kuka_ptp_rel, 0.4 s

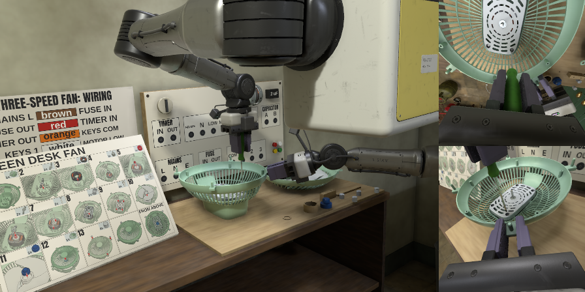R joints -11 37 -24 123 -143 20 -10, 405 -156 133, 74 62 -26, 65 -76 0, 16. L joints 94 1 -112 90 94 -68 82, 461 -87 211, 0 0 -100, -10 -100 0, 21. Torso joints 431. Base. Camera -314 591 431, 77 -60 -20, -62 -78 -6

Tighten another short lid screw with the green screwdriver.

R: PTP_REL {A1 0.03, A2 0.07, A3 -0.38, A4 -0.60, A5 0.10, A6 -0.69, A7 -0.25}
R: GRIP(8.8)
L: PTP_REL {A1 0.00, A2 -0.58, A3 -2.10, A4 -0.41, A5 0.30, A6 2.24, A7 46.96}
L: GRIP(12.9)
SET_torso({t1 3.9})
